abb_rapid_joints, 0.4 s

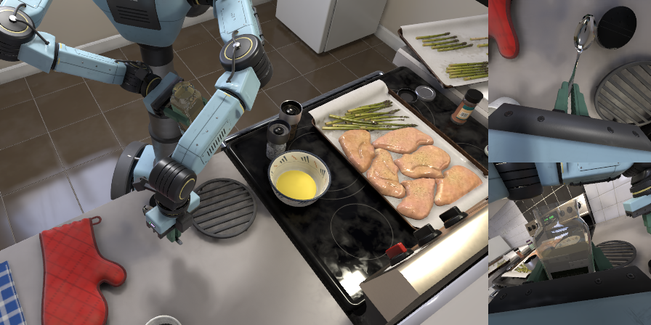R joints 90 -3 -123 112 -35 -57 -42, 320 234 171, 38 93 0, 91 -37 -20, 63. L joints 94 27 -117 52 -69 67 81, 610 270 59, 7 -7 -100, -87 49 -10, 8. Torso joints 361. Camera 989 489 890, -60 -10 -79, -23 97 4
T_ROB_R: MoveAbsJ [89.7,-3.4,-122.7,112.0,-35.5,-57.3,-42.0], vmax, fine, tool0;
T_ROB_R: g_MoveTo 63.2;
T_ROB_L: MoveAbsJ [93.5,27.2,-117.1,52.4,-68.7,66.9,81.0], vmax, fine, tool0;
T_ROB_L: g_MoveTo 7.6;
Set_torso [360.6];

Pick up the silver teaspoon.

T_ROB_R: MoveAbsJ [83.4,-4.1,-114.8,107.3,-35.8,-46.1,-25.4], vmax, fine, tool0;
T_ROB_R: g_MoveTo 52.7;
T_ROB_L: MoveAbsJ [101.7,35.9,-117.9,69.2,-69.7,69.6,63.3], vmax, fine, tool0;
T_ROB_L: g_MoveTo 5.8;
